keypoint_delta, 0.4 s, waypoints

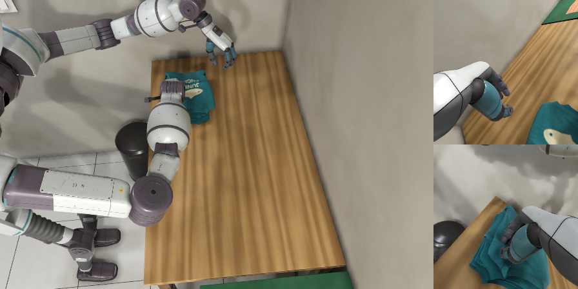R -218 1093 1009, -1 99 12, -7 -12 99, 12, tips 21 41 153, 30 72 155, 6 74 155. L -14 944 1082, 0 100 -1, -91 0 42, 26, tips 21 -35 153, 30 -81 155, 6 -81 155. Base. Camera 1181, -2 81 58, 100 3 0

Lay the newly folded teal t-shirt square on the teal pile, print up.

R500502500500498510502501488t500508499i500489499m500491500 L500500500505500498496500502t500500500i500500500m500500500 B500500500
